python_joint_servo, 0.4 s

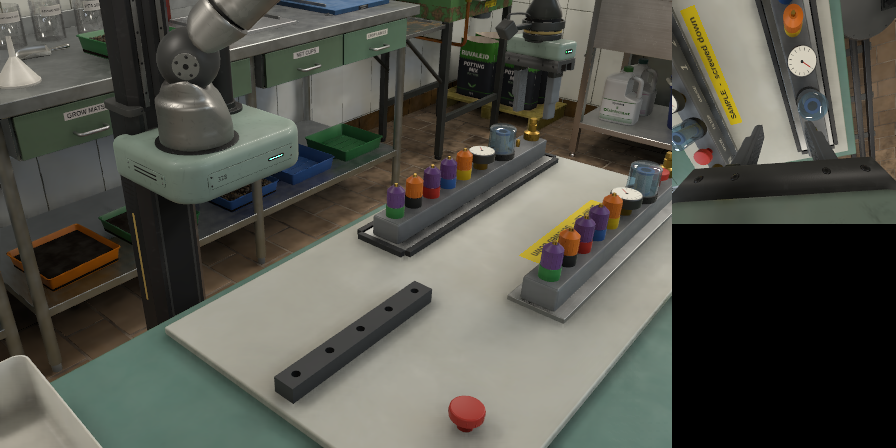R joints -48 44 -25 69 15 69 125, 572 347 159, 5 -4 -100, -98 18 -5, 55. Torso joints 529. Camera 1079 -722 542, -59 65 -48, 74 68 0
arm.servo_j([-0.840, 0.768, -0.435, 1.211, 0.262, 1.200, 2.178])
arm.gripper.move(0.055)
torso.move(0.529)

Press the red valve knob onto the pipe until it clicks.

arm.servo_j([-0.708, 0.722, -0.425, 1.315, 0.196, 1.096, 1.866])
